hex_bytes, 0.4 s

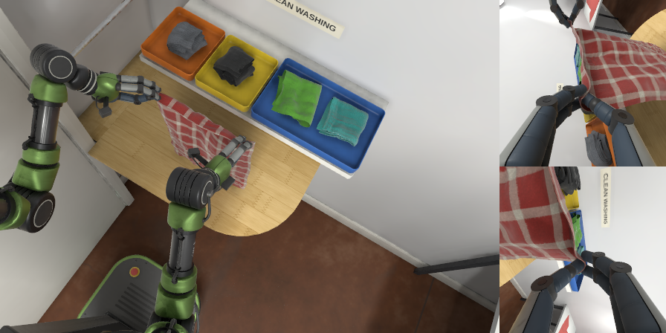R 77 810 372, 59 26 77, 16 -97 20, 0, tips 0 -5 146, 12 6 148, -12 4 146. L -159 810 507, 96 26 8, -26 97 -2, 0, tips 0 5 146, 12 -3 148, -12 -5 148. Base. Camera 1284, 11 93 36, 99 -11 0

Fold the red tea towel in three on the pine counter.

800800800800800800FFF800800800800800800800800800800800800800800800FFF800800800800800800800800800800800800
